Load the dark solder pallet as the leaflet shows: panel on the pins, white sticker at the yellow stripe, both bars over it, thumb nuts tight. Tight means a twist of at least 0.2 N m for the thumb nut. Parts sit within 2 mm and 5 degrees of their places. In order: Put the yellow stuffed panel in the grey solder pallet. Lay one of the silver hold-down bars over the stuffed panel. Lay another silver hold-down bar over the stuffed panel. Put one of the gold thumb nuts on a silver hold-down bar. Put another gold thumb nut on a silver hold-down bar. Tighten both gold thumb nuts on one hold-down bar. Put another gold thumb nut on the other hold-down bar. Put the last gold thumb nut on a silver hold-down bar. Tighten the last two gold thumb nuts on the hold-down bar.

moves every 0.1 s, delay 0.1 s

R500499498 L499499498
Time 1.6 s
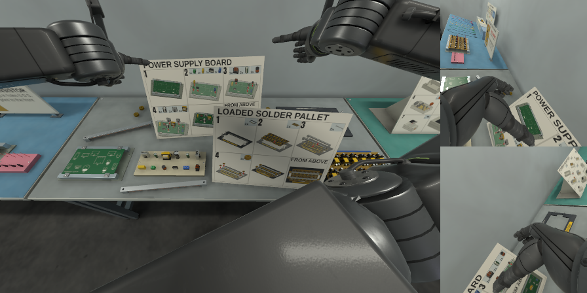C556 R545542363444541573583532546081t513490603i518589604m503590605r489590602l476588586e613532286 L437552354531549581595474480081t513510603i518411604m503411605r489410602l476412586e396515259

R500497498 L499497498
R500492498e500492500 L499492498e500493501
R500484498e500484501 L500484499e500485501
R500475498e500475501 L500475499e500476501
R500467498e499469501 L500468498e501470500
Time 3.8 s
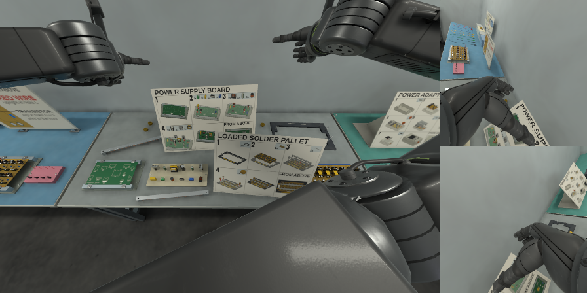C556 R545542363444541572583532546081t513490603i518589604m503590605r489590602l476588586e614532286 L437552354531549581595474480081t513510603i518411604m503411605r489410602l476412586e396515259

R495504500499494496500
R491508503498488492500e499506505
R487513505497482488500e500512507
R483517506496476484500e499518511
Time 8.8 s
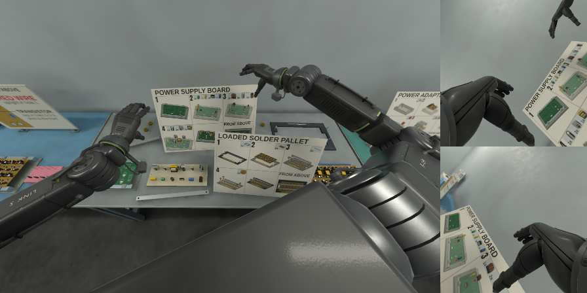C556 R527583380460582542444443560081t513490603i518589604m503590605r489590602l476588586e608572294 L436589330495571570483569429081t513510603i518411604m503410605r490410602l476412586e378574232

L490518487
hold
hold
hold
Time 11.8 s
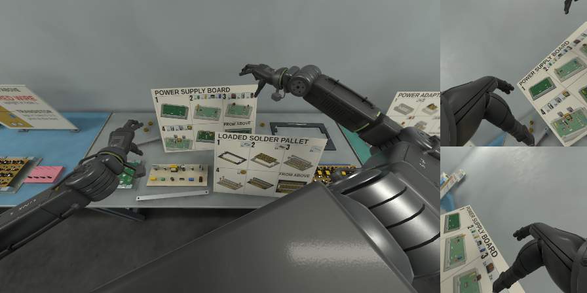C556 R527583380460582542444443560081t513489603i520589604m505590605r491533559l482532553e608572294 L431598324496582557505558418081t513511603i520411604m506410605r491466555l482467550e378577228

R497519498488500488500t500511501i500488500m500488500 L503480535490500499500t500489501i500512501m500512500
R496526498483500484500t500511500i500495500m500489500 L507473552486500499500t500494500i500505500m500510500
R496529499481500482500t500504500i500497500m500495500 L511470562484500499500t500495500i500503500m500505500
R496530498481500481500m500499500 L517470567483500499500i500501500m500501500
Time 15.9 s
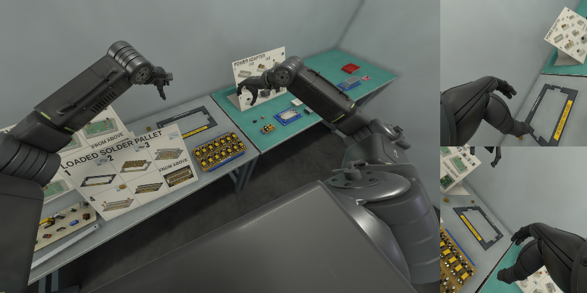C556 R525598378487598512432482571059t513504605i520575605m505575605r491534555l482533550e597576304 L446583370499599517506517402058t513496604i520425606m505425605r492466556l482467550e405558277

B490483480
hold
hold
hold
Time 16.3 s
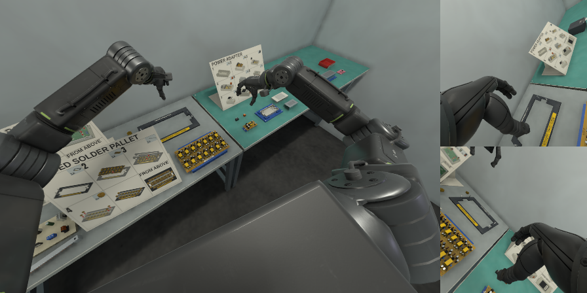C556 R525598378487598512432482571059t513504605i520575605m505575605r491534555l482533550e596576305 L446583370499599517506517402058t513496604i520425606m505425605r492466556l482467550e404558278

hold
hold
R501500497501500501500 L504501497501499500500
R487501492504501504500 L503516493506496501500
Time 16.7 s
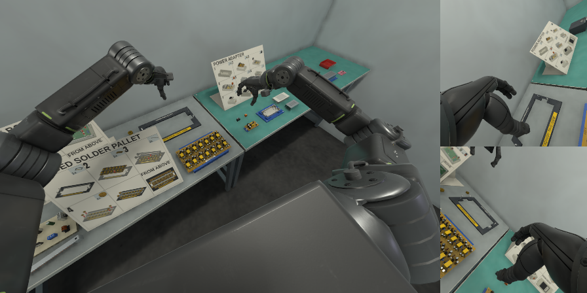C556 R526598378488599512432483571059t513504605i520575605m505575605r491534555l482533550e599576304 L447583370499599517506517402058t513496604i520425606m505425605r492466556l482467550e407558278

R470505486508502507500 L503534488511492501500
R456514480511503509500 L505552482516488502500
R450525476511504511500 L508562479517486502500
R455538477509504509500 L512568477513484502500e508549488
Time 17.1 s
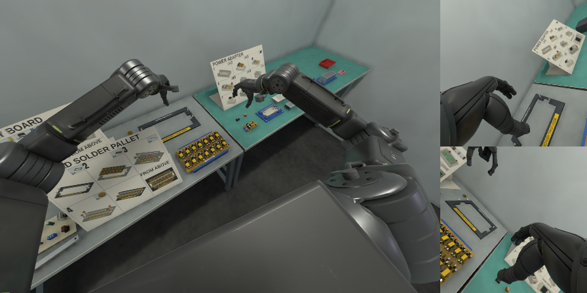C556 R521599376484597517434477571059t513504605i520575605m505575605r491534555l482533550e597579303 L447589369497597523510523403058t513496604i520425606m505425605r492466556l482467550e404564275

R462549481506504506500 L513571477508483501500e516546492
R472558486502504502500 L513572479502483500500e522542495
R480563491499504499500 L512573480498483499500e526539497
R488567494495504496500 L510571482493483498500e530535499
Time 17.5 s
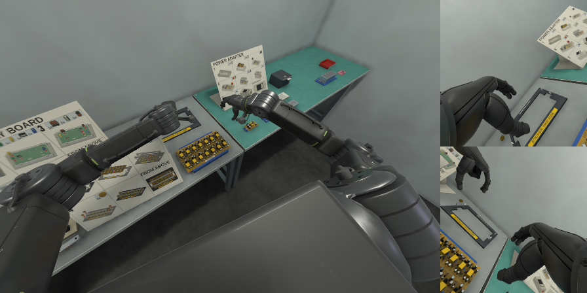C556 R507613370477594527440465572059t513504605i520575605m505575605r491534555l482533550e592592299 L451612362489593535528536411058t513496604i520425606m505425605r492466556l482467550e408579272

R493567497492504493500 L508569484489484496500e531529500
R496565498488504490500 L506563487485485493500e531523502
R497561499485504488500 L504558490482486491500
R497555500483504486500 L503552493481488489500
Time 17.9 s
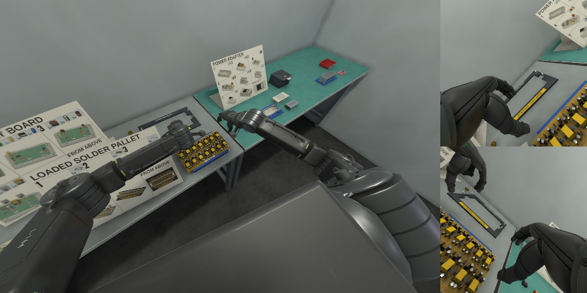C556 R504631369482596522441471576059t513504605i520575605m505575605r491534555l482533550e585601297 L454632358487596526542529414058t513496604i520425606m505425605r492466556l482467550e417589272

R497548501483503487500 L501547496482489489500
R498534500487502490500 L501534497486492491500
R499520499492501494500 L500520498
L500508498496498497500
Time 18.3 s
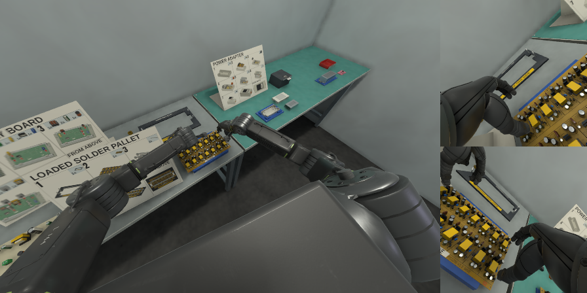C556 R504650369497600504442495581059t513504605i520575605m505575605r491534555l482533550e576604300 L455650355497600503556504418058t513496604i520425606m505425605r492466556l482467550e426593273

hold
hold
hold
hold
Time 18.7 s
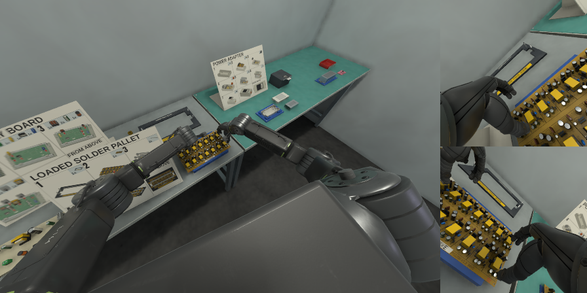C556 R504653369499600500442499582059t513504605i520575605m505575605r491534555l482533550e575604301 L455652355500600500558500419058t513496604i520425606m505425605r492466556l482467550e427593273

hold
R499498499
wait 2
R500511498 L500511497
R501522497 L501523497
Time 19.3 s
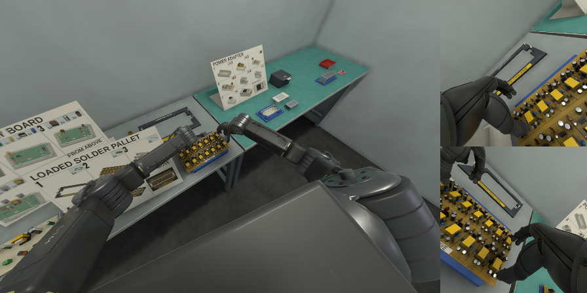C556 R504652369499600500442499582059t513504605i520575605m505575605r491534555l482533550e575604301 L455652355500600500558500418058t513496604i520425606m505425605r492466556l482467550e427593273

R502528497 L502529496
R502526498 L501527497
R501523498 L500523497
R500520498 L500520498
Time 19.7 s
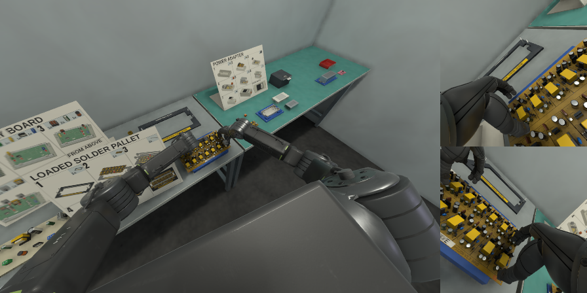C556 R504660369499600500442499582059t513504605i520575605m505575605r491534555l482533550e573606299 L456660355500600500558500418058t513496604i520425606m505425605r492466556l482467550e430596273

R500514498 L500514498
hold
R499504500
Rt500502500i500497500m500497500 Lt501495501i500502500m500503500
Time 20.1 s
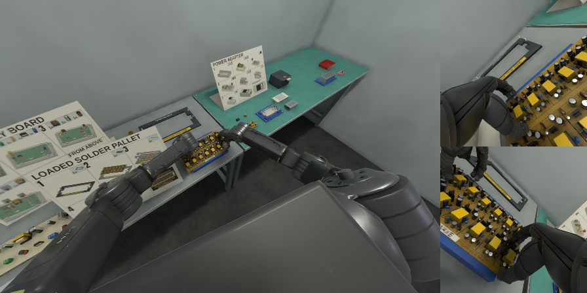C556 R504665369499600501442499582059t513504605i520575605m505575605r491534555l482533550e571607300 L456662356501600499558498418058t512496604i520425606m505425605r492466556l482467550e432596274

Rt500505500i500495500m500495500 Lt501493501i500504500m500505500
Ri500495500m500500501 Lm500505500
Rt500504500i500495500m500501500 Li500499500m500505500
Rt500504500i500495500 Lm500505500
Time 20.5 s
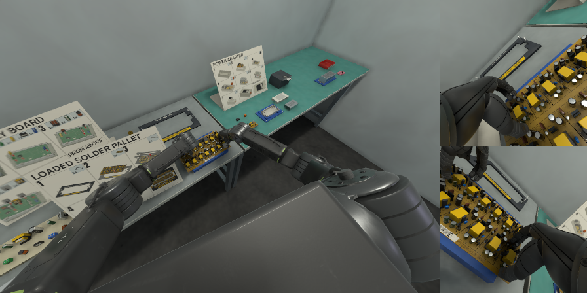C556 R504665369499600501442499582051t513508605i519570605m505573606r491534555l482533550e571607300 L456662356502600498558497418055t511496604i520427605m505430605r492466556l482467550e432596274

Rt500504500i501495500 Lm500505500
Rt500499500i501495500 Lt501498501m500505500
Ri501495500 L498512498m500505500
Ri500495500 Li500499500m500505500
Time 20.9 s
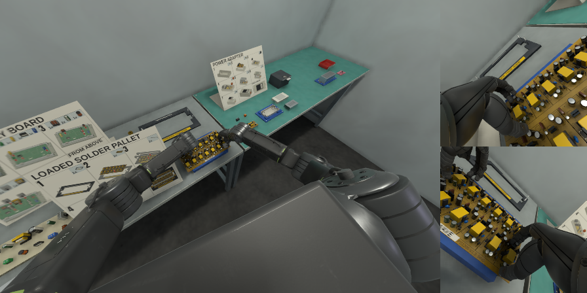C556 R504665369499600501442499582048t513508605i520565605m505574605r491534555l482533550e571607300 L456662356502600498558497418052t511495604i520425605m505436605r492466556l482467550e432596274

Ri500495500 Lm500505500
Ri500495500 Lt502498501m500505500
Ri500495500 Lm500505500
Rt500505500i500498500m500498500 Lt502492500i500502500m500503499r500500499
Rt501517498i499493498m500492499r500500498l500500499 Lt502490500i500503500r500500498l500500499
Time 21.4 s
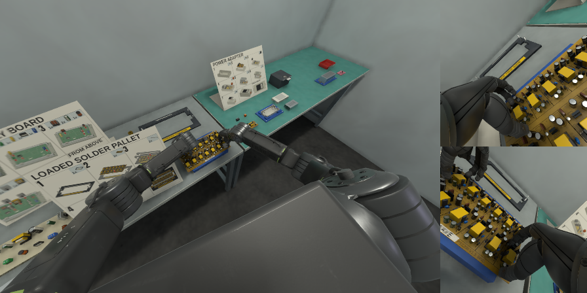C556 R504665369499600501442499582046t513508605i520559606m505573605r491534555l482533550e571607300 L456662356502600498558497418051t511497604i520424606m505442606r492466556l482467550e432596274

Rt502528495i499487496m500487498l500500498 Lt502489500i500504500m500503498l500500498
Rt502530493i498485495m500485497r500500497 Lt502489500m500504499r500500498
Rt503530492i498483495m500483496l501500498 Li500503500l500499499
Rt504530492r500500498l501501498
Rr500500498
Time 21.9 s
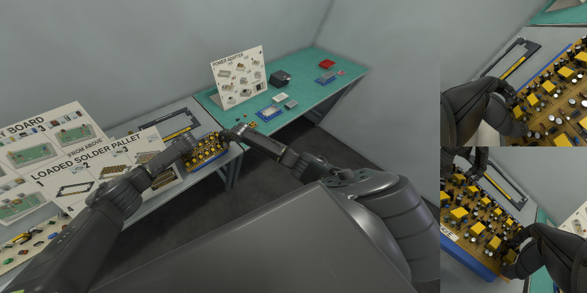C556 R504665369499600501442499582040t511512604i520558605m505571605r492534552l482533547e571607300 L456662356501600498558498418049t511496604i520427605m505442605r492466553l482467548e432596274

Rr500500498l500500498 Lt502488500m500505499r500499499l500500499
Lt502486500i500503500
Rr500500498l500500498
Lt502484500i499504500m500506499r500500499
R499496500 L498509497t502482499i499504500m500507498l500500499
R499481500t505530492r500501498l500501499 L498493497e492497500
R499462501 L499474498t502480499i499505500m499508498r500500499e484492502
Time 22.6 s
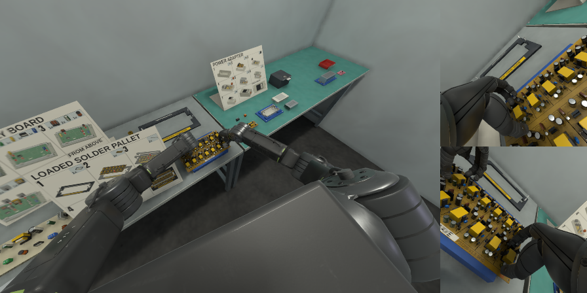C556 R504665369499600501442499582040t511512604i520558605m505571605r492534549l482534544e571607300 L456662356501600498558498418048t511496604i520429605m506442605r492466552l482467547e432596274

R502442503 L503451499502499502500t502485498i499507499m499509498r500499498l501499499e481485505
R507429504500499499500 L508433500501498501500t501489498i500508499m500509498e484478510
R512424507500498499500 L513426503t501490498i500508499m500508499e487460520
R515425510 L516427505500498500500t499506502i501500501m500496503r500501505l500501505e490440530
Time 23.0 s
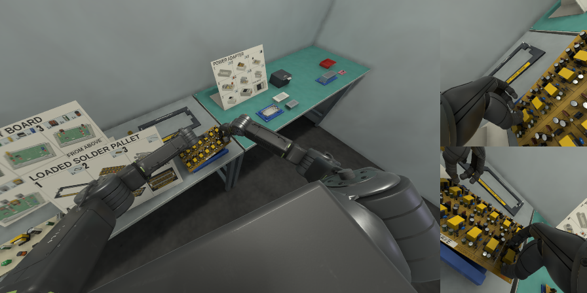C556 R505651369499600500442499581040t511512604i520558605m506571605r492534548l482535543e576603300 L457651355500600500559500419016t514473602i519437605m505453602r492465550l482466546e428592274

R512445509499498500500t506530492m499484497r500501499l500501499 L513446505t499504503i501502501m500499503e493444527
R507466506 L507468503i501503501m500501503
Lt500498501i500505500
Lt500495500i500506500m500505500
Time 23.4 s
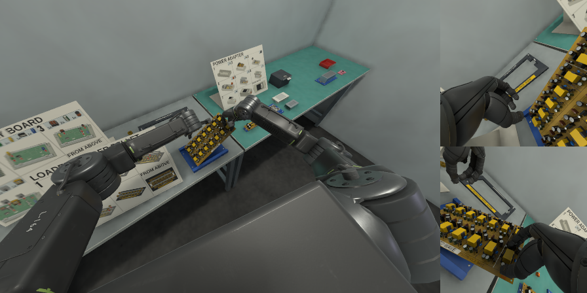C556 R508634372500600500440500580040t512512605i520558606m505571605r492535547l482535543e580596305 L460634357500600501560501420016t513475604i520440605m505453605r492466554l482467550e424578281

Lt500495500i500506500
Lt500495500i500506500
Lt500496500i500506500
R501500499500500500500 L500500499t500504500i499500500m500490500
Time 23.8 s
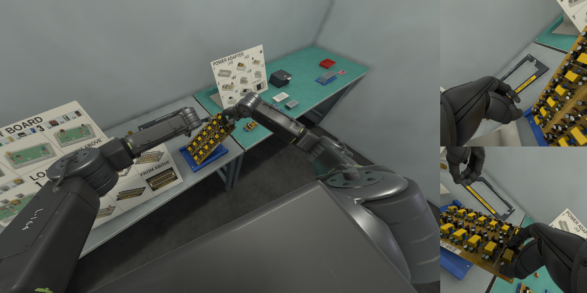C556 R509632372500600500440500580040t513511605i520558606m504570605r492535547l482536542e580596306 L461632357500600500560500420005t513470605i520447606m505458605r492466555l482467550e424576282

R503505500 L499504499t500511500i500492500m500484500
R506512502 L498509498t500516500i500486500m500480500e502498501
R509521504500501501500 L498514498t500518500i500483500m500481500e503498502
R511528506 L497518499500501500500t500518500i500483500m500482500e504500501
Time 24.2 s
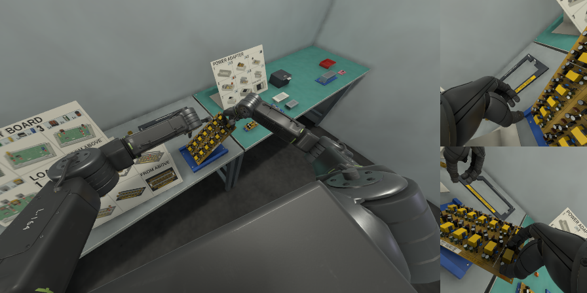C556 R509633373501600500440501580040t514511605i520558606m504570605r492535547l482536542e580596305 L461633357500600500560500420022t513478605i520443606m505443605r492466555l482467550e424576282

R512534506t502530492i498483494m501485497r499501500 L497522500t500514500i500487500m500487500e506506500
R512538506501501501500 L497524500m500492500e507509498
R511539504501501500500 L497525500501501500500
R509539502501502500500 L497524499
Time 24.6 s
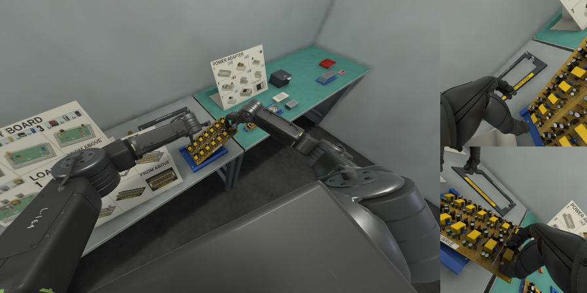C556 R513643375499600500441500580039t514512605i521558606m504569605r491536547l481536542e580598303 L460639358500600500559500419059t513496605i520425606m505425605r492466555l482467550e426577282

R507537501 L497522499
R505534500 L498520499500501500500
R503530499 L498517499
R502525499 L498515499
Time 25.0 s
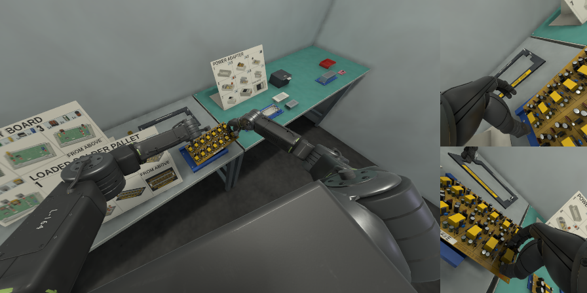C556 R516655376499600500442499581038t514512605i521557605m504568605r491536547l481536542e579601301 L459647358500600500559500419061t513498605i520424606m505424605r492466555l482467550e428580281

R501519499500501500500 L498512499
R500514499t501533490i496478493m501489497 L498509499
R500508498
R500505498
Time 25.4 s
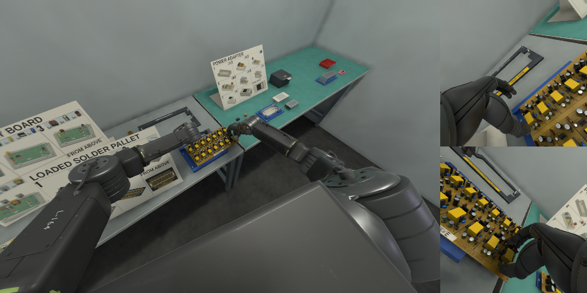C556 R516663376499600500443499582036t513512605i521558605m504565604r491536547l481536542e576603300 L459651358500600500558500419061t513498605i520424606m505424605r492466555l482467550e429582281

R500502498
L500500499
hold
hold
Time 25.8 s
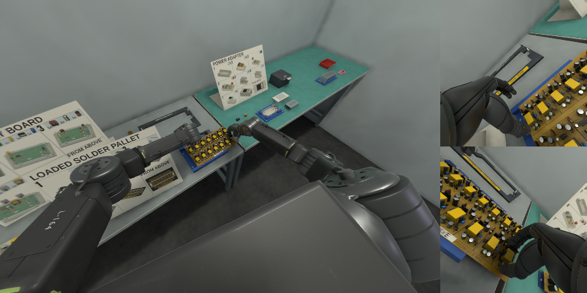C556 R516664377498600501443498582036t513512605i521557606m504564604r491536547l481536542e576604300 L459652358500600500558500419061t513498605i520424606m505424605r492466555l482467550e430583281

hold
Rt501522495i498486496m501494499 L499504497t500498500i500501500m500502500e502507496
Rt500505500i499497500m500498500 L499510495t500494500m500503500l500500499e503512494
Rt500499500i500501500m500501500 L499517495t500499500i500500499m500502500e507516492
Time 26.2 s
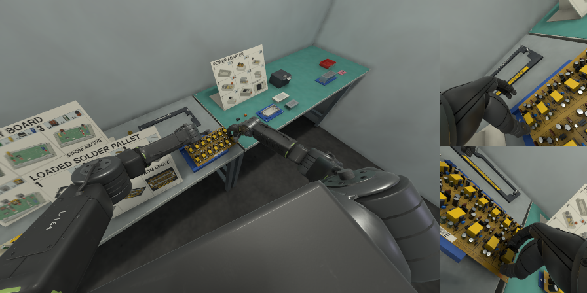C556 R516664377498600501443498582036t513512605i521558606m504564604r491536547l481536542e576604300 L459652358500600500558500419060t513497605i520424606m505424605r492466555l482467550e430583280

Rt500499500i500501500m500501500 L500521496t500494500i500502500m500503500
R500500499t500499500i500502500m500502500 L500522497t500501500i500501500m500499500
Rt500498500i499502500m500502500 L500521498m500499500
R499501499t500495499i499509499m501507500r500500501l500500501 L499518498
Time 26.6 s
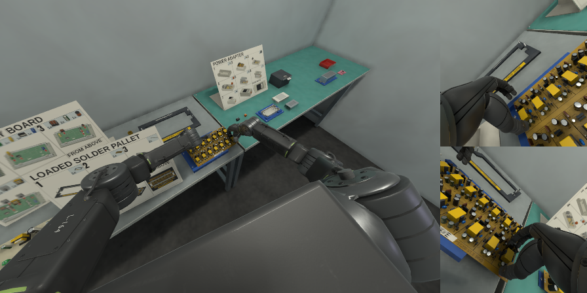C556 R516664377499600501443499582041t513509605i521560606m504566604r491536547l481536542e576604300 L459659358500600500558500419054t513493605i520426606m505426605r492466555l482467550e433588279

R498501499500499499500t500493500i500517499m501514501r501497503l501498503 L499515499l500500501
R497502499t500496500i499518499m502514501r500498505l501498505 L499511499
R496502499t500499500i498515498m503510500r500499503l500499503 L500508499
Ri497509499m503505500r500500502l501498503
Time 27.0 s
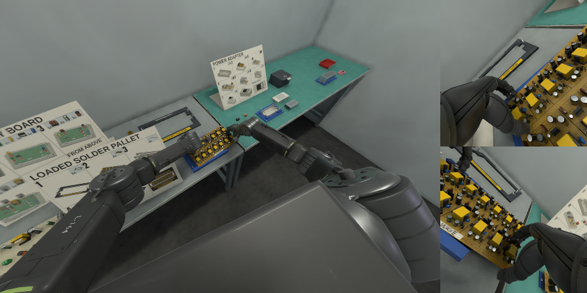C556 R516665377499600501442499582063t513503605i521575605m504582605r491534551l482534546e575604301 L459664358500600500558500419057t513495605i520426606m505426605r492466555l482467550e436590278

Rt500501500i497505499m503501500r500501503l501499502
Ri497503500m503498501l501499502 L499500498
R499500499i497501500m503496500r500500503
Ri497500500m504494500l500500501
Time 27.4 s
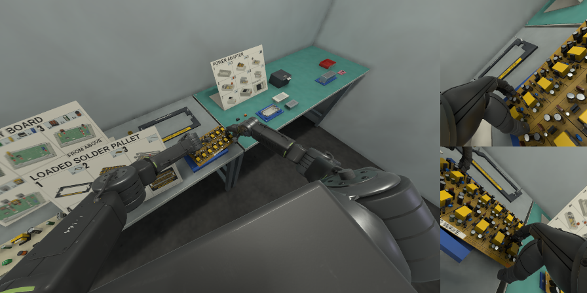C556 R515665377500600501442499581065t513504605i520579605m504586605r492534554l483532549e575604301 L459665358500600500558500419057t513495605i520426606m505425605r492466555l482467550e437591278

Ri497499500m504493500
Ri497498500m504492501
Ri497498500m504492501l500500501
Ri497498500m504491501
Rm504491500 Lm500501500
Rt500503500i499496500m503494500 Lt500498500i500502500m500504500
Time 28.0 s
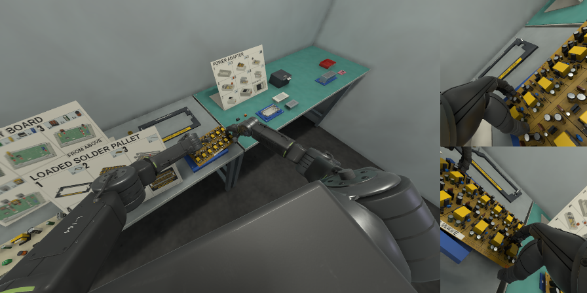C556 R515665377499600501442499581062t513504605i520575605m504582605r492534555l482532550e575604301 L459665357499600500558500419057t513495605i520426606m505425605r492466555l482467550e437591278

Rt500504500i499494500m501494500 Lt500496500i500504500m500505500
Rt500504500i499494500 Lm500505500
Rt500504500i499500500m501495500 Lt500501500i500504500m500505500
Rt500504500m501495500 Li500504500m500505500
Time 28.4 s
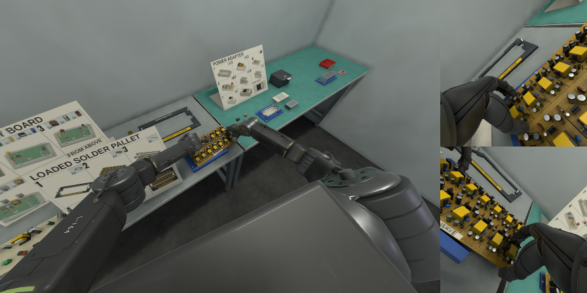C556 R515665377499600501442499581054t513508605i521570605m504579605r492534555l482532550e575604301 L459665357499600500558500419051t513493605i520429606m505429605r492466555l482467550e436591278

Rt500504500i499501500 Li500504500m500499500
Rt500504500 Li500505500m500499500
Rt500503500m502495500 Li500505500
Rt500503500 Li500506500
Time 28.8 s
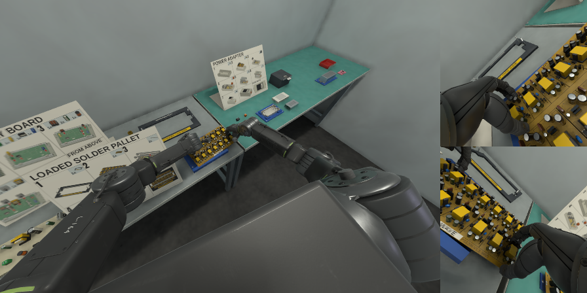C556 R515665377499600501442499581049t513512605i521570605m504578605r492534555l482532550e575604301 L459665357499600500558500419050t513495605i520434606m505430605r492466555l482467550e437591278

Rt499503500 Li500506500
Rt499503500m501500500 Li500506500
Rt500503500 Lt500499500i500502500m500501500
Rt500503500 Lt500486499i499508498m500507499r500500499l501500498
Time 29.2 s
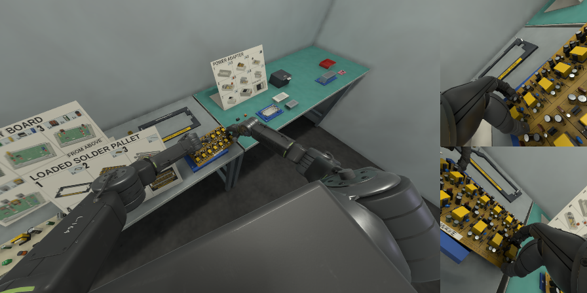C556 R515665377499600501442499581046t512516605i521570605m504579605r492534555l482532550e575604301 L459665357500600500558500419048t513495605i520439606m505430605r492466555l482467550e437591278

Rt500503500 Lt501473496i498513496m500513497r500500497
Rt500503500 Lt502466493i498517495m500515496l501500498
Rt500503500m502499500 Lt503468493i498517495l500500498
Rt500503500 Lt504466492i497520494m500516496r500500498l500500498
Rt501506498i499495500m501496500l500500499 Li497520494r500500498l500500498
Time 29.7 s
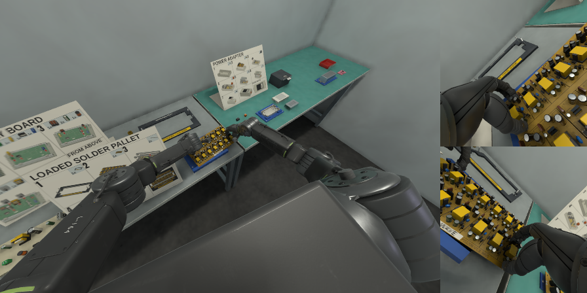C556 R515665377499600501442499581043t513519605i521571605m504579605r492534555l482532550e575604301 L459665357500600500558500419043t512492605i521440605m505433605r492466553l483467548e436591278

Rt502518495i498489500m501489500r500500498l500500498 Lr500500498l500500498
Rt503528489i498483498m501483498l501500498 Lt503475495i498515496m500511497r500500498
Rt504529488i498483497m501483498r500500498l501501498 Lt503474495i498516496r500500498l500499498
Rt504530488i498482497m501484498r500500498l501501498 Lt503470494i498517495m500513497r500499498
Rt506529488i497481497r500500498 Lt503475496i498515496m500511498l500499498
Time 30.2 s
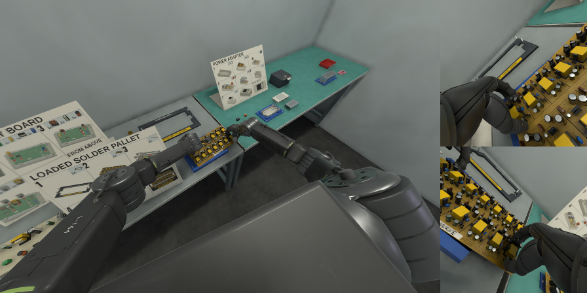C556 R515665377499600501442499581036t511523604i521568605m504575605r492534553l483533548e575604301 L459665357499600500558500419042t512492605i521440606m505434605r492466549l482466545e436591278

Rr500500498l500500498 Lt503472494i497517495m500512497
Rr500500498l500500498 Lt503469493i497518494m501513496r499499499l500499499
Lt504466492i497520494m501514496
Rt507529488r500500498l500500498 Lt503469493i497519494m501513496
R499496498 L500495499t504466492i496520494m501515496r500499499
R499480498 L500479499
R499460499t508529488r500501498l500501499 L500460500
